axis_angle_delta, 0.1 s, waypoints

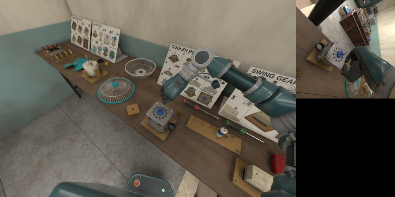R 462 -9 176, 24 30 -93, -86 50 -6, 1, tips 17 34 107, 19 55 109, 7 43 67, -10 41 60, -21 40 54. Base. Camera 129 13 560, 63 13 -76, 20 -98 0

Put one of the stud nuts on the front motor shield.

position: 1.1 4.0 -1.1; rotation: 0.88 0.02 0.48 9.4; gripper: 0.0; thumb: 0.1 0.4 -0.2; index: 0.0 -0.3 -0.1; middle: 0.0 0.0 0.0; ring: 0.0 -0.1 0.1; little: 0.1 -0.1 0.1
base: 0.0 0.0 -0.1
